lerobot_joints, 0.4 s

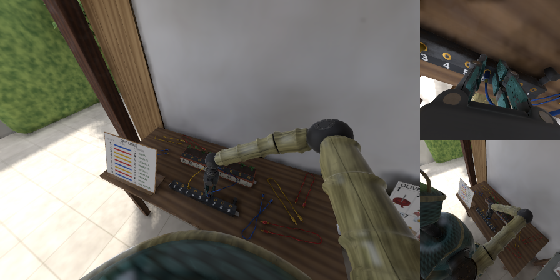R joints 94 -1 54 97 -73 -54 -100, 523 200 63, -24 -2 -97, 12 -99 -1, 24. Torso joints 807. Base. Head 23 42. Camera 128 33 863, 69 29 -67, 39 -92 0
{"j1.pos": 94.3, "j2.pos": -0.9, "j3.pos": 54.0, "j4.pos": 97.5, "j5.pos": -72.9, "j6.pos": -54.4, "j7.pos": -100.4, "grip.pos": 21, "t1.pos": 807.1, "forward.pos": 0.0, "left.pos": 0.0, "turn_left.pos": 0.0, "pan.pos": 22.9, "tilt.pos": 41.7}

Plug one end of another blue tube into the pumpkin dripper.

{"j1.pos": 97.3, "j2.pos": 0.3, "j3.pos": 56.3, "j4.pos": 98.4, "j5.pos": -70.1, "j6.pos": -56.9, "j7.pos": -101.6, "grip.pos": 21, "t1.pos": 808.5, "forward.pos": 0.2, "left.pos": 0.0, "turn_left.pos": 0.0, "pan.pos": 22.9, "tilt.pos": 41.7}
